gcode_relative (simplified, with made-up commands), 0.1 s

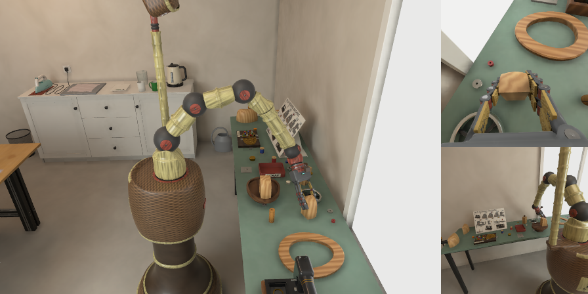R 737 -23 73, 33 -57 -75, -87 -50 0, 51. Base. Camera 491 -1312 1083, -13 87 -48, 99 13 -3

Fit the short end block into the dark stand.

G91 G1 X0.3 Y0.1 Z6.4 A0.0 B0.0 C0.0 S37.8
